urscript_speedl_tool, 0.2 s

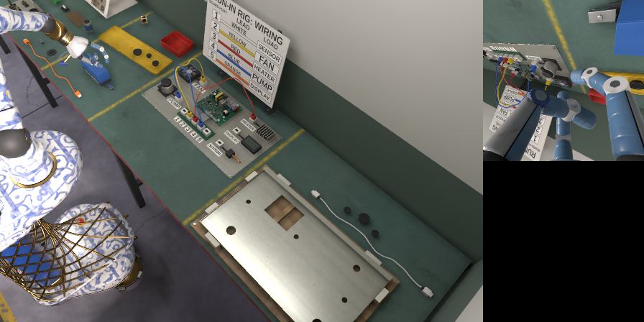R -574 1155 1247, 63 77 -7, 5 5 100, 31, tips 0 29 102, 17 10 146, -20 11 147. Base. Camera 2118, 0 83 56, 100 0 0

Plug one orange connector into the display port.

speedl(in_tool([0.107, 0.017, -0.080, 0.31, 0.06, -0.58]), a=5)
rq_move(199)
set_thumb([0.000, 0.000, 0.000])
set_index([0.000, 0.000, 0.000])
set_middle([0.000, 0.000, 0.000])
set_base([0.000, 0.000, 0.00])
